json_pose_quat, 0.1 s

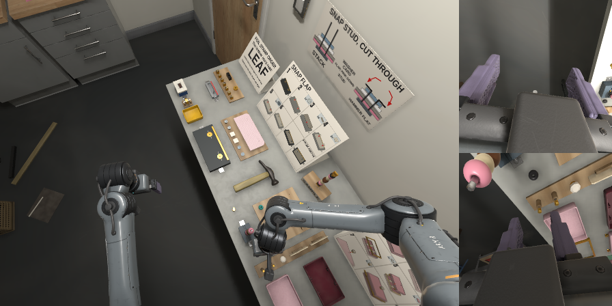R 155 -125 169, -23 1 -97, -7 -100 0, 40. L 420 260 264, 0 0 -100, 0 -100 0, 94. Base. Camera 215 -9 1043, 36 -6 -93, -17 -99 0
{"right": {"position": [0.155, -0.125, 0.169], "rotation": [0.002, -0.993, 0.033, 0.114], "gripper": 0.040}, "left": {"position": [0.420, 0.260, 0.264], "rotation": [0.000, 1.000, 0.000, 0.000], "gripper": 0.094}, "base": [0.000, 0.000, 0.000]}

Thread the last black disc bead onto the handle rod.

{"right": {"position": [0.132, -0.136, 0.127], "rotation": [-0.005, -0.995, -0.041, 0.087]}}
